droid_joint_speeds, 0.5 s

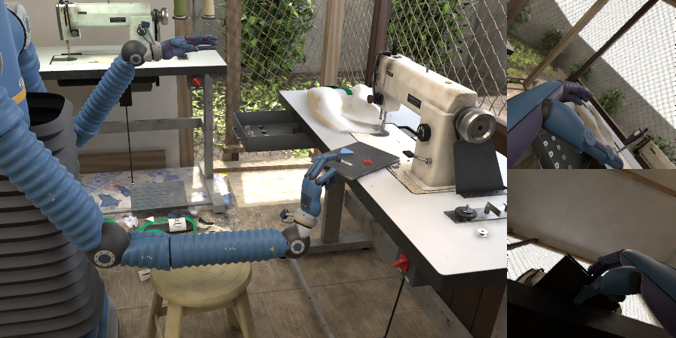R joints 35 -2 5 65 -20 64 34, 918 -185 766, 82 40 40, -36 -17 92, 32, tips 15 19 145, 23 66 142, 6 66 141, -9 32 70. L joints 11 21 11 142 10 -52 106, 630 340 988, 83 -55 6, -55 -83 -3, 116, tips 15 27 139, 23 -111 142, 6 -111 142, -11 -111 137. Torso joints 238. Camera 417 -1347 1345, 20 88 -43, 98 -21 3

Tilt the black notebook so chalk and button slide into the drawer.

[0.00, 0.00, 0.00, 0.00, 0.00, 0.00, 0.00, 0.74, 0.000, -0.012, 0.000, 0.001, 0.001, 0.003, 0.000, 0.001, 0.003, 0.000, 0.000, 0.006, 0.00, 0.00, 0.00, 0.00, 0.00, 0.00, 0.00, 0.00, 0.000, 0.000, 0.000, 0.000, 0.000, 0.000, 0.000, 0.000, 0.000, 0.000, 0.000, 0.000, 0.000]
